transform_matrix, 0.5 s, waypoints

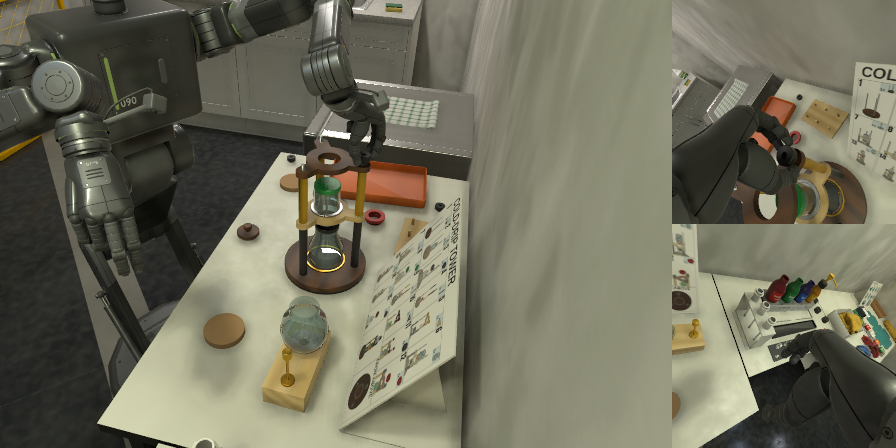R 480 -269 341, 0 0 -100, 94 -34 0, 69, tips 16 5 124, 21 90 125, 4 89 125, -10 40 66, -21 39 60. L 519 212 321, 0 0 -100, 3 -100 0, 26, tips 15 -26 124, 24 -66 126, 6 -67 125, -10 -41 66, -21 -39 59. Base. Camera 1048 -465 803, -52 60 -61, 73 68 4
right matrix: 0.340 0.941 -0.003 0.480 0.941 -0.340 0.004 -0.269 0.003 -0.005 -1.000 0.341; gripper: 0.069; thumb: 0.016 0.005 0.124; index: 0.021 0.090 0.125; middle: 0.004 0.089 0.125; ring: -0.010 0.040 0.066; little: -0.021 0.039 0.060
left matrix: 1.000 0.031 -0.003 0.519 0.031 -1.000 0.000 0.212 -0.003 0.000 -1.000 0.321; gripper: 0.026; thumb: 0.015 -0.026 0.124; index: 0.024 -0.066 0.126; middle: 0.006 -0.067 0.125; ring: -0.010 -0.041 0.066; little: -0.021 -0.039 0.059
base: 0.000 0.000 0.000

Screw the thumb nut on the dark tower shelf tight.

right matrix: 0.340 0.941 -0.003 0.479 0.941 -0.340 0.003 -0.268 0.002 -0.003 -1.000 0.342; thumb: 0.015 0.005 0.124; middle: 0.004 0.089 0.126
left matrix: 0.603 -0.797 -0.008 0.518 -0.797 -0.603 -0.006 0.212 -0.001 0.010 -1.000 0.321; gripper: 0.006; thumb: 0.016 -0.038 0.121; index: 0.023 -0.058 0.124; middle: 0.006 -0.060 0.123; ring: -0.010 -0.041 0.063; little: -0.020 -0.039 0.056
